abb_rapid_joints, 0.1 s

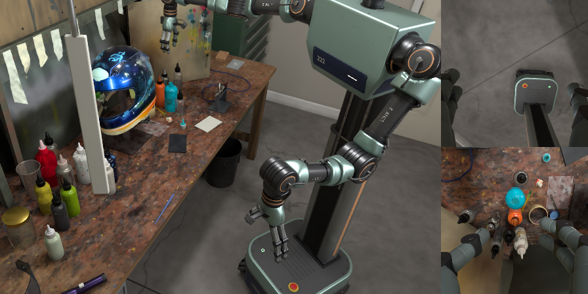R joints 21 72 37 63 -89 -86, 319 -803 1091, 0 0 -100, 81 59 0, 61, tips 0 -40 146, 12 38 147, -12 38 147. L joints 26 0 85 0 -111 90, 545 236 996, 0 0 -100, 0 -100 0, 126, tips 0 75 145, 12 -74 147, -12 -74 147. Torso joints 874. Camera 1066 714 1845, -46 -64 -62, -84 53 7
T_ROB_R: MoveAbsJ [21.0,72.4,36.9,62.9,-89.2,-85.6], vmax, fine, tool0;
T_ROB_R: g_MoveTo 61.0;
T_ROB_R: Set_thumb [0.0,-39.7,145.8];
T_ROB_R: Set_index [11.5,38.4,146.9];
T_ROB_R: Set_middle [-11.5,38.4,146.9];
T_ROB_L: MoveAbsJ [25.8,0.0,84.7,0.0,-110.5,90.0], vmax, fine, tool0;
T_ROB_L: g_MoveTo 126.1;
T_ROB_L: Set_thumb [0.0,75.2,145.4];
T_ROB_L: Set_index [11.5,-74.1,146.5];
T_ROB_L: Set_middle [-11.5,-74.1,146.5];
Set_torso [874.4];

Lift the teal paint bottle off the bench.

T_ROB_R: MoveAbsJ [20.9,72.3,37.0,62.9,-89.1,-85.5], vmax, fine, tool0;
T_ROB_R: g_MoveTo 61.1;
T_ROB_R: Set_thumb [0.0,-40.0,146.1];
T_ROB_R: Set_index [11.5,38.8,147.0];
T_ROB_R: Set_middle [-11.5,38.8,147.0];
T_ROB_L: MoveAbsJ [25.8,0.0,84.6,0.0,-110.3,90.0], vmax, fine, tool0;
Set_torso [848.7];
